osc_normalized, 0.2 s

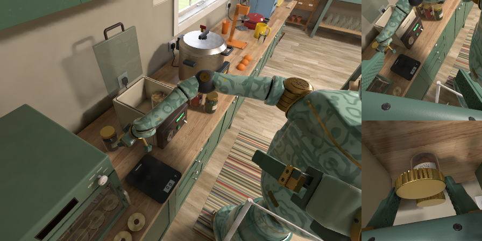R 667 -399 133, 46 -43 -78, 67 75 -2, 68. L 355 90 586, -4 -80 -60, -84 36 -41, 110. Camera 569 193 866, -18 -65 -74, -97 23 3

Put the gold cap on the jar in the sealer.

[0.000, 0.005, 0.269, -0.001, -0.006, -0.173, -0.05, 0.000, 0.000, 0.000, 0.000, 0.000, 0.000, -1.00]
